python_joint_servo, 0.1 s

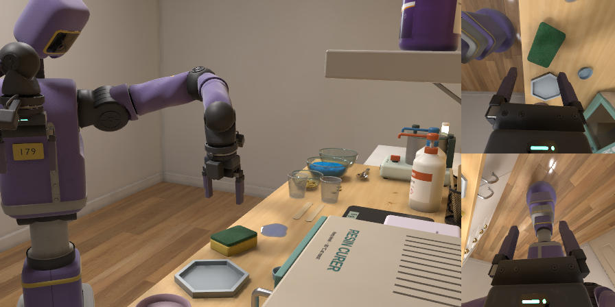R joints 115 15 -89 86 -70 98 -108, 353 3 236, 0 0 -100, 0 -100 0, 68. L joints -25 110 17 97 101 -81 -36, 304 383 128, -9 10 -99, 76 65 -1, 68. Torso joints 410. Camera 1178 91 438, -92 32 -23, 33 94 2
right.servo_j([2.003, 0.263, -1.558, 1.495, -1.223, 1.703, -1.885])
right.gripper.move(0.068)
left.servo_j([-0.436, 1.914, 0.291, 1.691, 1.771, -1.422, -0.627])
left.gripper.move(0.068)
torso.move(0.410)

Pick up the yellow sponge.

left.servo_j([-0.523, 1.916, 0.294, 1.666, 1.730, -1.344, -0.779])
